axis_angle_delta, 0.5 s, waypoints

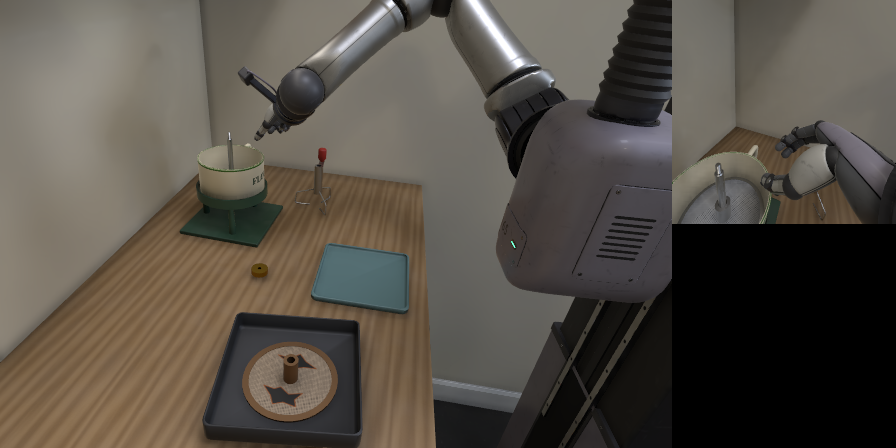R 522 -329 1065, 60 -21 -77, -22 -97 10, 32, tips 13 17 104, 19 61 105, 5 62 105, -8 34 55. Base. Camera 329 475 1359, 4 -85 -52, -99 -9 7

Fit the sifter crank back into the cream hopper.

position: -6.8 -1.7 2.3; rotation: 0.25 0.94 0.22 27.1; gripper: 3.2; thumb: 0.0 0.0 0.0; index: 0.0 -0.1 0.0; middle: 0.0 0.0 0.0; ring: 0.0 0.0 0.0
base: 0.0 0.0 0.0
